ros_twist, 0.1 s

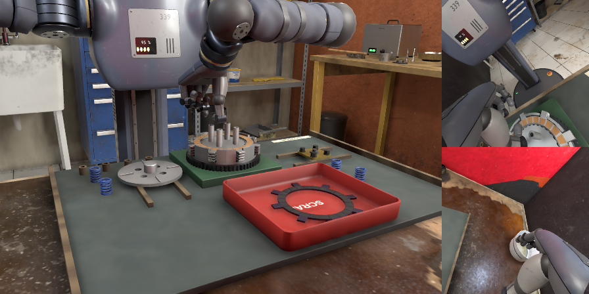R 461 -346 296, 0 0 -100, 92 -39 0, 96, tips 15 -12 123, 21 106 124, 4 106 125, -13 107 122, -28 104 102. L 391 36 85, -1 2 -100, 100 9 -1, 21, tips 16 -22 106, 17 -72 107, 7 -44 74, -10 -41 63, -21 -39 59. Camera 1060 -232 268, -87 38 -31, 40 92 2

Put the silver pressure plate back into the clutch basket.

right_twist: {linear: {x: 0.000, y: 0.000, z: 0.000}, angular: {x: 0.00, y: 0.00, z: 0.00}}
right_gripper: {position: 0.096}
right_thumb: {thumb_x: 0.000, thumb_y: 0.000, thumb_z: 0.000}
right_index: {index_x: 0.000, index_y: 0.000, index_z: 0.000}
right_middle: {middle_x: 0.000, middle_y: 0.000, middle_z: 0.000}
right_ring: {ring_x: 0.000, ring_y: 0.000, ring_z: 0.000}
right_little: {little_x: 0.000, little_y: 0.000, little_z: 0.000}
left_twist: {linear: {x: -0.001, y: 0.000, z: 0.076}, angular: {x: 0.00, y: 0.00, z: 0.00}}
left_gripper: {position: 0.021}
left_thumb: {thumb_x: 0.000, thumb_y: 0.000, thumb_z: 0.000}
left_index: {index_x: 0.000, index_y: 0.000, index_z: 0.000}
left_middle: {middle_x: 0.000, middle_y: 0.000, middle_z: 0.000}
left_ring: {ring_x: 0.000, ring_y: 0.000, ring_z: 0.000}
left_little: {little_x: 0.000, little_y: 0.000, little_z: 0.000}
